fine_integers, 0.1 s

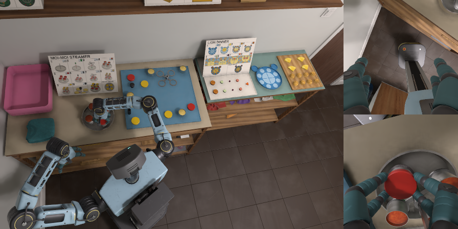R 532 -116 77, 1 0 -100, 66 75 0, 42, tips 19 -29 130, 19 29 131, -19 28 131, -19 -29 131. L 327 180 348, 0 0 -100, 0 -100 0, 112, tips 19 66 131, 19 -66 131, -19 -66 131, -19 66 131. Base. Camera -140 132 1607, 24 -38 -89, -65 -74 14
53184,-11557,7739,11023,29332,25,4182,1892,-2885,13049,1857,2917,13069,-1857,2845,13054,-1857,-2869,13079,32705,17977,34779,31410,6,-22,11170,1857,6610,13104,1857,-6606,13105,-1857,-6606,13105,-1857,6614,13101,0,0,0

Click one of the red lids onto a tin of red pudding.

53152,-11521,6702,11043,29378,-47,2680,1873,-1573,12749,2057,617,12367,-1657,746,12355,-1657,-671,12379,32736,17969,34787,31417,6,-30,11170,1857,6610,13104,1857,-6606,13105,-1857,-6606,13105,-1857,6614,13101,2,14,-5
